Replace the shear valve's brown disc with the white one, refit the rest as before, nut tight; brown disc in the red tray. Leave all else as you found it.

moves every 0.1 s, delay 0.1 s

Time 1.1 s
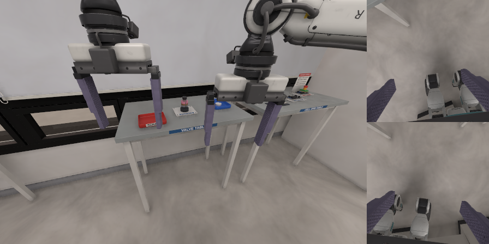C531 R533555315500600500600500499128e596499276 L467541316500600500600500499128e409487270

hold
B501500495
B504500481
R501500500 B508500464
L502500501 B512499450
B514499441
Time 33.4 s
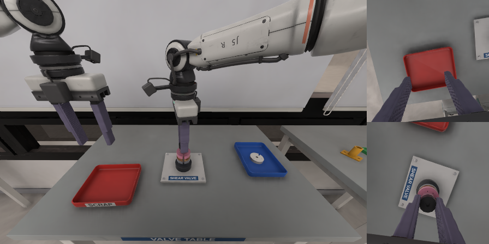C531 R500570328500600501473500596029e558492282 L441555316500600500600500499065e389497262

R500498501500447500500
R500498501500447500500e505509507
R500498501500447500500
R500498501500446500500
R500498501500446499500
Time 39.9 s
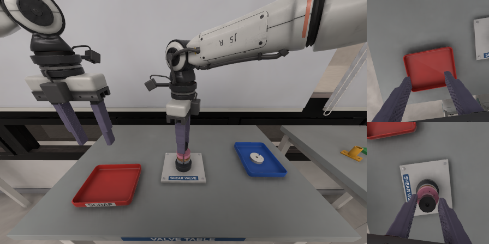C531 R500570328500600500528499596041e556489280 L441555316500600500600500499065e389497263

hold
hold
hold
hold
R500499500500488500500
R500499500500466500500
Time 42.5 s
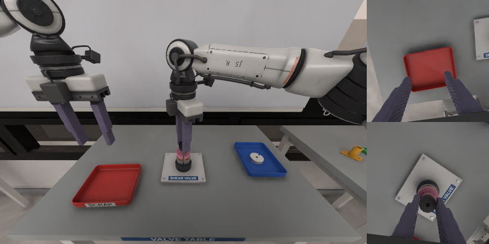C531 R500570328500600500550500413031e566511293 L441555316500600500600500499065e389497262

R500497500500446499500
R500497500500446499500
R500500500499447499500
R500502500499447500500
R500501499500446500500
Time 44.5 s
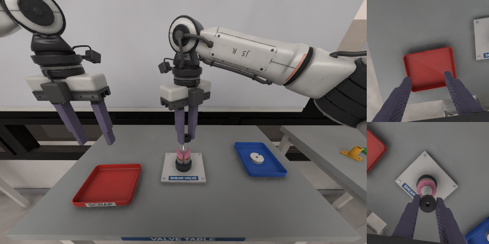C531 R504560326500600501582499557031e569513294 L442555316500600500600500499065e389497263

R543511480499519500500 L535505507
R543517479499519500500 L542507509e530490520
R542522479499518500500 L545507510e535490520
R541525480499518499500e543510481 L547507510500499500500e537494521
R540526480499519499500e540511478 L548507510e537497520
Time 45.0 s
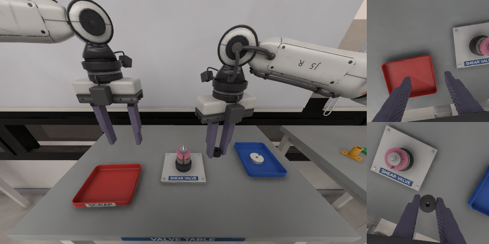C531 R526567315500600501597500525031e594516287 L461558320500600500600500499065e403493273

R538527481499519500500e538513478 L547505510e538499518
R535528483500518500500 L547503510e540500516
R528529487500518500500 L546502510e540502514
R520530491499518500500 L543500509e539503511
R512528494499514500500 L536500508e533504508
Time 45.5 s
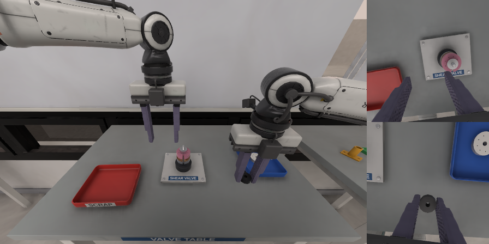C531 R546583306500600501599500488031e614524275 L487560326499600500600501500065e426493283

R506523497 L526499506e524504505
R502516499 L515499503e514502502
R500508500500500499500 L506499501
R500503500500500499517
R500501500500500500500
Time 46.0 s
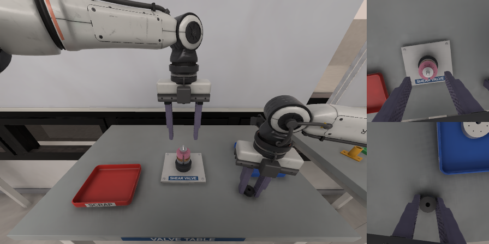C531 R550594304500600500597500476031e617529273 L500560328499600500600501500065e439494285

hold
hold
hold
hold
hold
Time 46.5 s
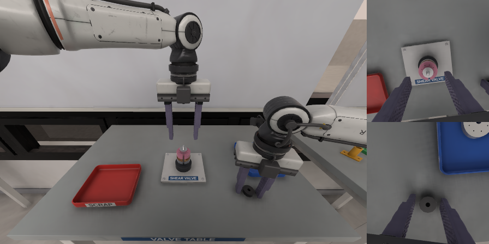C531 R550594304500600500597500476048e618529273 L500560328500600500600500500065e438494285

hold
L500507500
L500515500
L500520500
L500521500
L500521500
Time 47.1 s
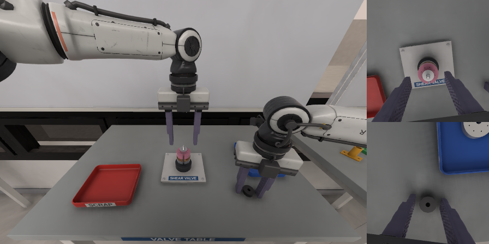C531 R550594304500600500597500476048e618529273 L500567328500600500600500500065e437496287

L500521500e498505503
L500519500e499504502
L501515500500501500500e499504502
L500509500e499503502
L500505500e499502501
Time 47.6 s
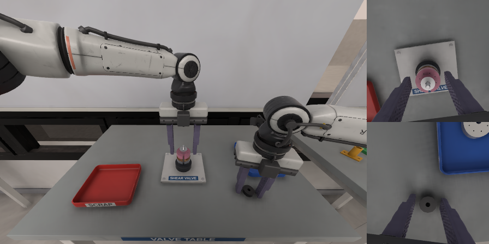C531 R550594304500600500597500476048e618529273 L500577328500600500600500499065e437499289

Le499501500
hold
L500499500500500500460
L500499500500500500460
L500500500500500500460
hold
L500500500500500500460
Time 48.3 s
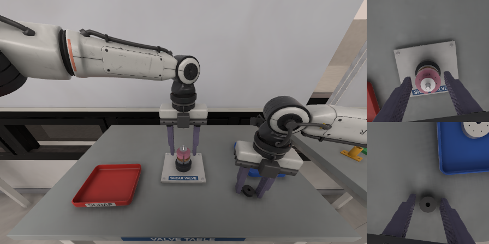C531 R550594304500600500597500476048e618529273 L500577328500600500600500499052e437500289

L500500500500500500490
L500500500500500500490
L500500500500500500490
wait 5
R500496500 L500498500
R500491500 L500495500
R500486500 L500491500
R500482501500501500515 L500488500
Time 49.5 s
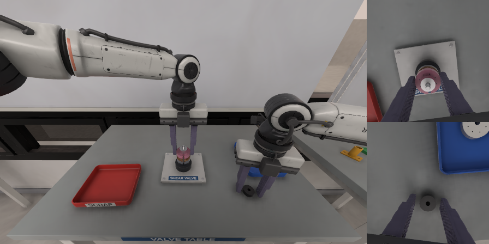C531 R550592304500600500597500476048e618528273 L500576328500600500600500499047e437499289

R501478503500506500500 L500485500
R504477506500511500500 L500482500
R510480514500513500500 L500480500e502492495
R516485523500514500500 L499479500e502492494
R521491531500514500500 L496481501e499494495
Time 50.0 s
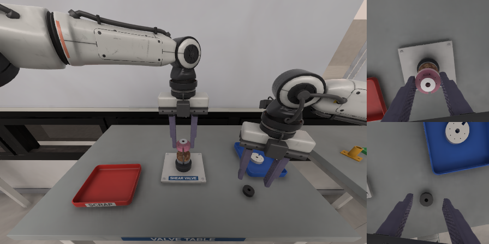C531 R552581307500600500593500463063e617524272 L500568328500600500600500499047e437497287

R524497536501513500500 L490483504e494495496
R525501537501513500500 L479489507e485497497
R525502537500514500500 L469497509e477500497
R523501535500514499500 L460506512e471504498
R520501531501513499500 L455513515e468508499
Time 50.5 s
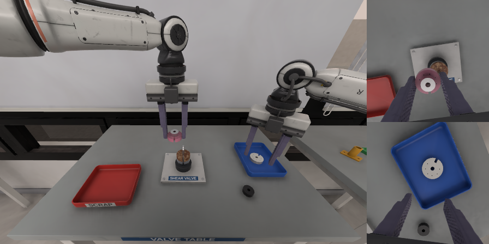C531 R565579326499600500579500439063e616524273 L491561331500600500600500499047e431495285

R515501523501513499500 L454520514e468511500
R511501516501512500500 L456525514e470513499
R506500508501508500500 L457527513e473514499
L459528513e475515499
L463529512e478515499
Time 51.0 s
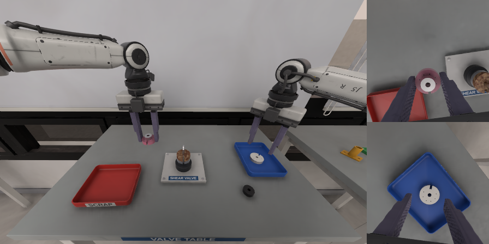C531 R573579338499600500564500423063e613524276 L466572339500600500600500499047e414501285

L468530510e482515500
L476530508e486514501
R500500500 L484530505e491513502
L492525503e495510502
L497518501e498507502
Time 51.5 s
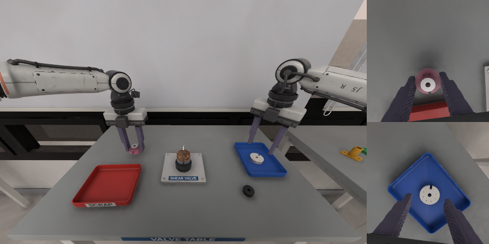C531 R573579338500600500564501423063e614524276 L451589344500600500600500499047e405509286

R500500500 L499510500e499504501
L500505500500500500518e499502500
hold
hold
hold
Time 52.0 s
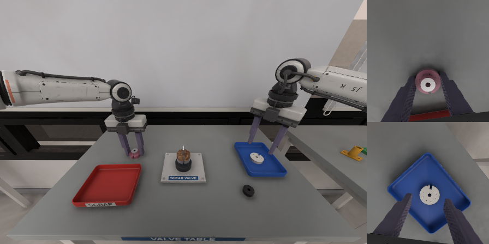C531 R573579338500600500564501423063e614524276 L450594344500600500600500499055e404511286

hold
hold
R500507498 L500498500
R501516497 L500495500
R501522497 L500492500
R501523498500501500500 L500489500
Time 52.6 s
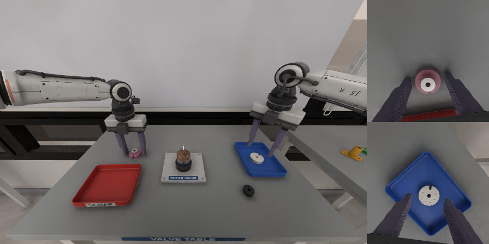C531 R573582337500600500564500423063e614526275 L450594344500600500600500499065e405511286

R501521499 L500486500
R500517500 L501483500
R500510500 L504479499
R500504500500500500460 L510476497e506488497
R500501500500500500460 L521473493e513484498
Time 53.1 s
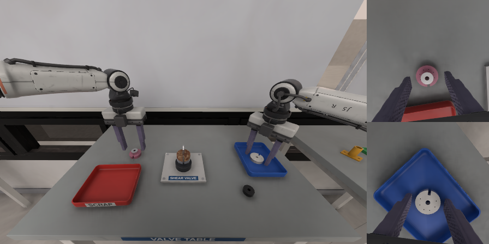C531 R573592336500600500563500422063e616530275 L450585344500600500600500499065e405508285

R500500500500500500460 L531472490e517484499
L537473488e520485500
R500500500500500500460 L539474488e523486501
R500500500500500500490 L541476488e525487500
R500500500500500500490 L541478487500499499500e527488500
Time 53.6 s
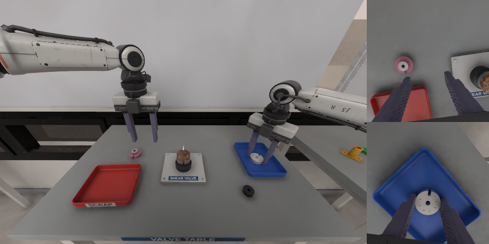C531 R573593337500600500563500422047e616530275 L467570339500600500600500499065e415500285

R500500500500500500490 L542481486e528490501
L543485486e530492502
L541493487e529495502
L536502489e525499503
L527514492e518503505
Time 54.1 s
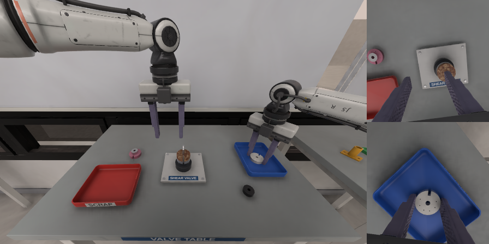C531 R573593337500600500563500422047e616530275 L491561331500600500600500500065e431495285

L519525494e511507506
L510530497e505509507
L504531499e500510507
L501527500e499508506
L500520500
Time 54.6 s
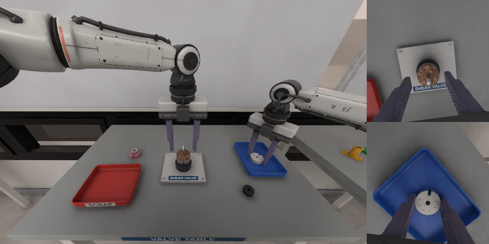C531 R573593336500600500563500422047e616530275 L500574328500600500600500500065e437498288

L500512500
L500505500
L500501500
hold
L500500500500500500460
L500500500500500500460
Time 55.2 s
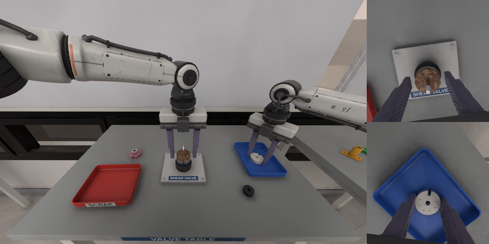C531 R573593337500600500563500422047e616530275 L500580328501600500600499500065e436500290

L500499500500500500460
L500499500500500500460
L500500500500500500460
L500500500500500500490
L500500500500500500490
L500500500500500500490
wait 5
R500496500 L500497500
R500491500 L500493500
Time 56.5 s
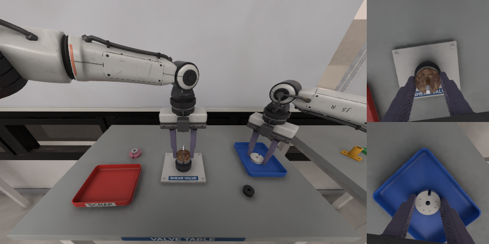C531 R573593336500600500563500422047e616530275 L500580328501600500600499500047e436500290

R500485500 L500487500
R499480500500501500500 L500481500
R494477499500508500500e495488502 L500476500
R487475498500515500500e492485504 L500470500
R476475497500518500500e487484508 L500466500
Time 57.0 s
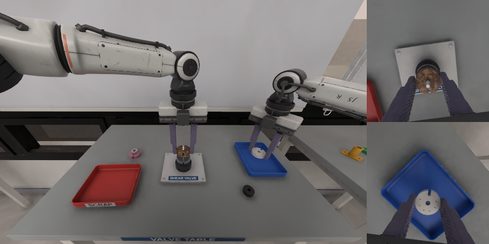C531 R572584336500600500559500419047e614526275 L500574328500600500600500500047e436498288

R464476495500519500500 L499467499
R457480494500519500500 L493474498
R455484495500518500500 L485484495
R454485495500518500500 L472495491e474493491
R454484494500519500500 L461503488e462495489
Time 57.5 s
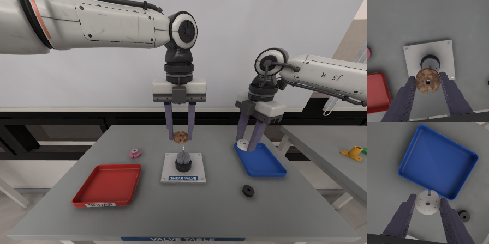C531 R552573334501600500527500404047e604518282 L497559327501600500600499500047e434494285

R454484494500519500500 L455511486e456500489
R454484495500518501500 L454517485e455503488
R454486495500518501500 L455522485e457507487
R454487495501519500500 L455523486e459510486
R453490495501519500500 L455524486e461512484
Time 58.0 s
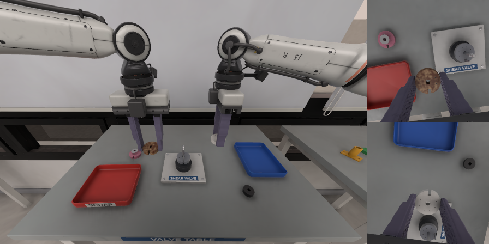C531 R527564331500600499491499400047e586511289 L473566320501600501600499500047e410494278

R454493494500519501500 L457524486e463513483
R459499495500519501500 L460525487e466515483
R466505496501518500500 L465527489e471517485
R478511497500518500500 L473529491e479516491
R489513499500520501500 L481529494e484519497
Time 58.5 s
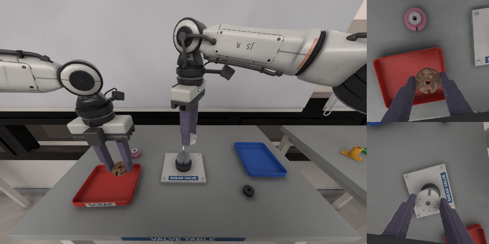C531 R503562328501600500456500410047e567506291 L450580313501600500600499500047e390502268

R496509500500528501500 L490526497e489520502
R499503500500537500500 L496521499
R500499500501541500500 L499512499
R501499500501541500500 L500504500
R501499500500541500500e498490495 L500501500
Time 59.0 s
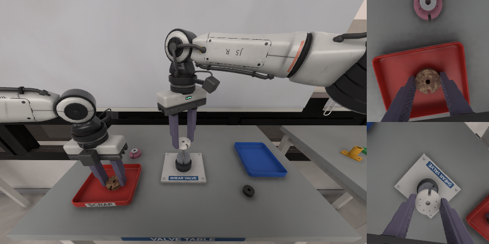C531 R500566328500600500413500450047e565505291 L445593311501600500600499500047e384510268

R500500500500538500500 L500503500500500500518
R500500500500523500500
hold
R500500500500501500500
hold
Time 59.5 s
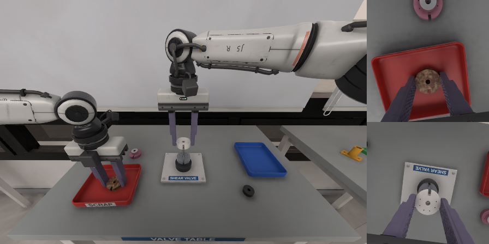C531 R500566328500600500400500500047e564502289 L444594311501600500600499500047e384510268

hold
L500500500
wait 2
R500502500 L500495500
R500504500 L500490500
R500506500 L500485500
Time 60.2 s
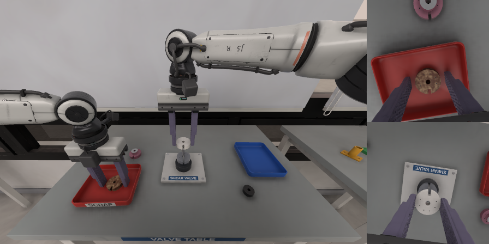C531 R500566328500600500400500500047e564502289 L445593311501600500600499500065e384510268

R500508500 L500481501
R500508500 L501477504
R500508500 L501477509
R500508500 L503481521
R500508500 L505487532e520492516
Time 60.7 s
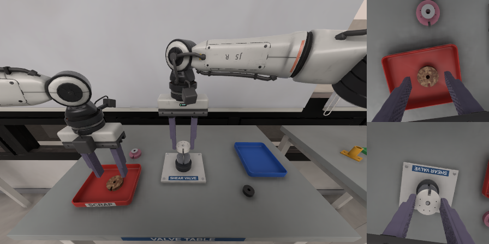C531 R500570328500600500400500500047e565504290 L445582313501600500600499500065e385507267

L506494540e525494522
L507499544
L507502544
L506502540
L504502531
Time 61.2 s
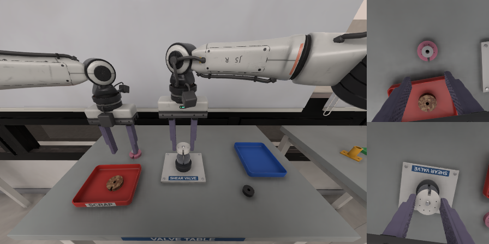C531 R500571328500600500400500500047e565504290 L448579334501600499600499500065e398506279

L502501521
L501501511
L500501504
hold
hold
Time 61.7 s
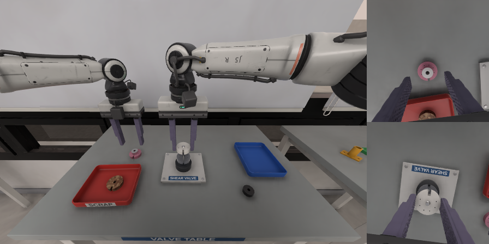C531 R500571328500600501400500500047e565504290 L450579344501600500600499500065e404509285

R501503501
R501502501
R501502502
hold
R500502500
R500503499
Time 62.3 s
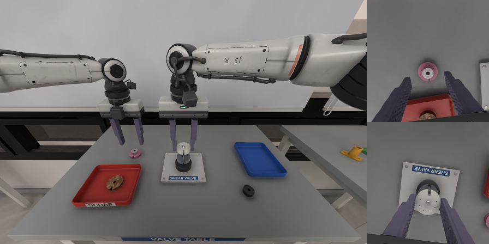C531 R500572328500600500400500500047e565505290 L450579344501600500600499500065e403508284

hold
hold
R499500500
hold
L500501500
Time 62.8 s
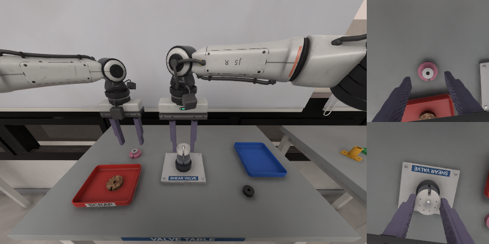C531 R500573328500600500400500500047e565505291 L449579344501600500600499500065e403508284

R500503500 L500509500e502500501
R500506499 L500518500500501501500
R500508500 L501522500
R500509500 L501524500
R500510500 L500523500
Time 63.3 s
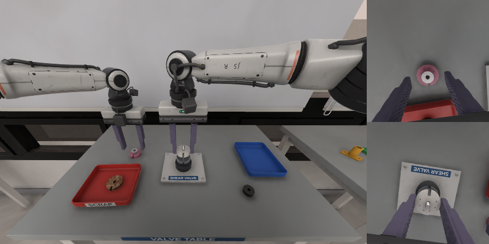C531 R500575328500600500400500500047e565506291 L450587344500600500600500499065e404510285

R500510500 L499520501
R500508500 L500512500
R500505500 L500505500
R500503500
R500502500
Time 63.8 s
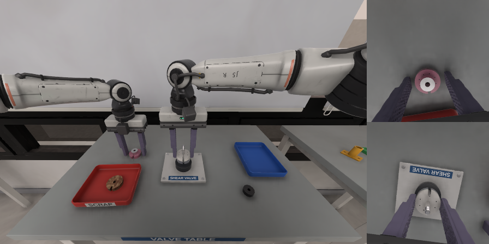C531 R500579328500600500400500500047e566507292 L450594344500600500600500499065e403514287

L500500500500500500460
L500500500500500500460
L500500500500500500460
hold
L500500500500500500460
L500500500500500500460
L500500500500500500490
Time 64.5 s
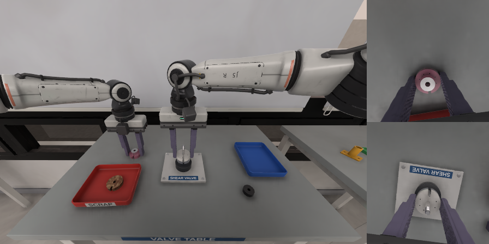C531 R500579328500600500400500500047e566508292 L450594344500600500600500499047e403514287

L500500500500500500490
L500500500500500500490
hold
hold
hold
hold
R500502500500500500516
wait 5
R500497500
R500492500
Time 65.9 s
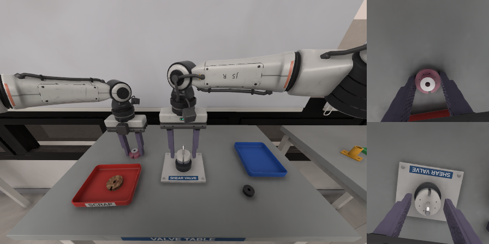C531 R500580328500600500400500500063e566508292 L450594344500600500600500499047e403514286

R500486500 L500498500
R500481500 L500494500
R500476500 L500488500
R500472500 L500483500e502491497
R502472498500496499489 L502478500e504489497
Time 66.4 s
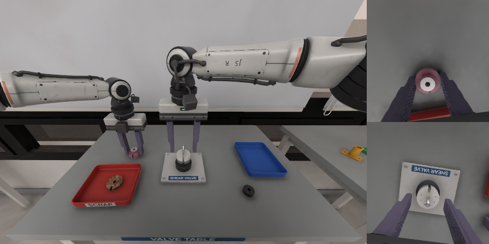C531 R500571328500600500400500500063e565505290 L450592344500600500600500499047e403513286

R507475496500488499500 L505476498e505490498
R517483492499483500500 L513474496e508489499
R529492486499481500500 L523473493e513487500
R538501482500481500500 L531472491e518485501
R542509480500482500500 L536474489e521486502
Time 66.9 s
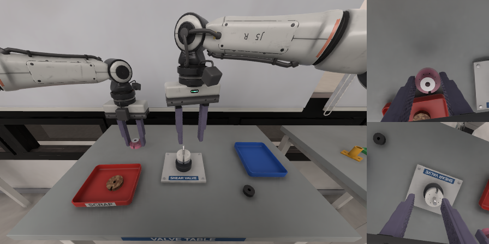C531 R508560324501600500403500477052e572501287 L455578342500600500600500499047e407506285

R542515480499482500500 L538476488499500500500e523487502
R541520480499481500500 L540477488e525487502
R540522480499481500500 L540478487e526488501
R540522480499482500500 L541481487e528490501
R539522482499482499500 L541486487e529492501
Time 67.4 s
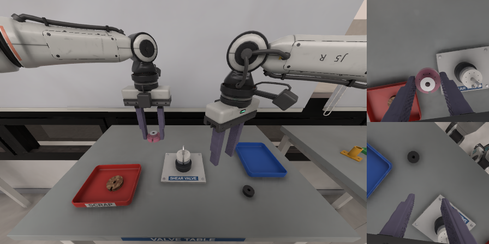C531 R530569313500600500417500444052e598507280 L477565335500600500600500499047e420499286

R537522483500482499500 L542491487e528494501
R530518485500482500500 L536498489e525497502
R522512489499482500500 L528505491e519500502
R513507494499473499500 L519510494
R505503497499459499500e503505499 L510512497
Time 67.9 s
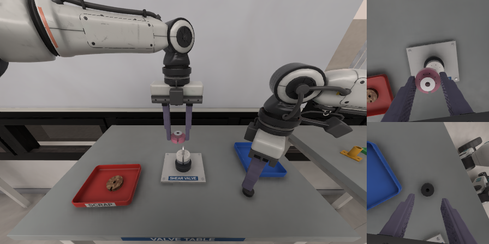C531 R548580304499600500442500419052e615516271 L497562329499600500600501499047e435496287

R501501499500450500500e500504501 L504510499
R500500500500447500500 L501505500
R500500501500447500500 L500501500
R500500500499447500500
R499500500500459500500e499503502
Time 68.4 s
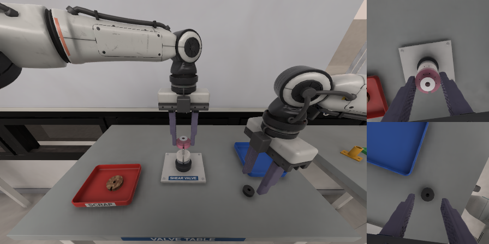C531 R550580304500600500530500404052e617520271 L500566328500600500600500499047e437498288

R500500500500480500500
hold
hold
hold
R500508500500501500496 L500502500
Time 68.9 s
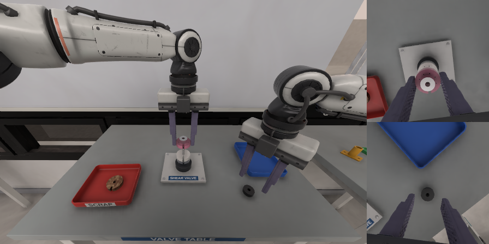C531 R550580304500600500563500422052e617521271 L500566328500600499600500499047e437498288

R500516500 L500504500
R500521500 L500506500
R499522500 L500507500
R500520500 L500509500
R500517500 L500509500
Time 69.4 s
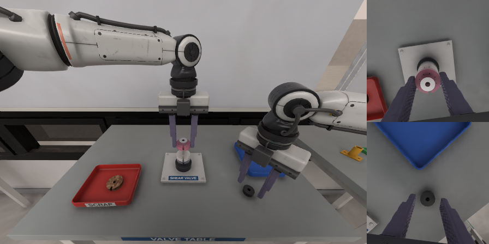C531 R550589304500600499563500422048e617525272 L500568328500600500600500499047e437499288

R500511500 L500508500
R500504500 L500507500
R500501500
hold
hold
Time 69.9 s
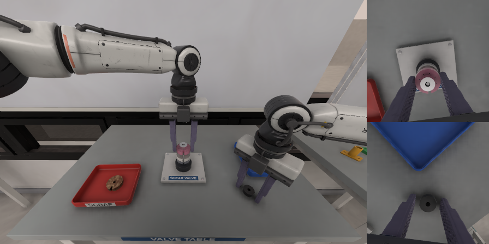C531 R550594304500600500562500422048e618527272 L500573328500600499600500499047e436500289

L500503500
L500507500
L500509499
L500508499
L500506500
